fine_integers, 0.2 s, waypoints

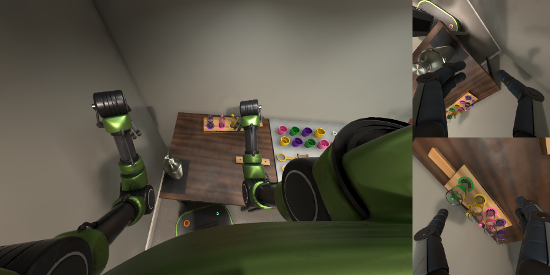R 553 -365 169, 18 0 -98, -65 75 -12, 124, tips 0 -71 146, 12 70 147, -12 70 147. L 536 199 322, 0 0 -100, 90 43 0, 56, tips 0 37 146, 12 -35 146, -12 -35 146. Base. Head -15 60. Camera 99 -18 884, 48 -13 -87, -27 -96 0
55346,-36548,16922,-10505,27744,-990,12362,0,-7079,14595,1152,6975,14708,-1151,7010,14726,53587,19941,32192,16700,26580,62,5583,0,3744,14557,1152,-3549,14646,-1152,-3549,14647,0,0,0,-2688,10466

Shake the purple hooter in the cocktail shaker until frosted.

50443,-31672,17983,-8063,27214,-897,12610,0,-7454,14572,1152,7361,14663,-1151,7387,14681,53595,19936,32197,16694,26571,48,5593,0,3736,14494,1151,-3644,14640,-1151,-3644,14641,-2,-2,0,-2680,10466
